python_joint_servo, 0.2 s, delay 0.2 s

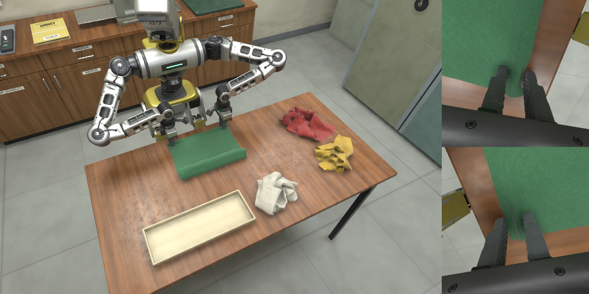R joints 53 38 -86 136 -124 97 5, 239 -101 813, 0 0 -100, 100 0 0, 21. L joints 89 52 -125 142 -120 69 6, 238 179 813, 1 0 -100, -100 0 -1, 21. Torso joints 392. Base. Camera 1165 -265 1845, -59 28 -76, 42 91 1
right.servo_j([0.927, 0.658, -1.510, 2.374, -2.169, 1.693, 0.089])
right.gripper.move(0.021)
left.servo_j([1.557, 0.906, -2.179, 2.479, -2.095, 1.212, 0.100])
left.gripper.move(0.021)
torso.move(0.392)
base.move(0.000, 0.000, 0.000)

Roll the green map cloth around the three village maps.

right.servo_j([0.929, 0.661, -1.505, 2.357, -2.163, 1.683, 0.074])
right.gripper.move(0.014)
left.servo_j([1.556, 0.899, -2.173, 2.461, -2.080, 1.208, 0.090])
left.gripper.move(0.014)
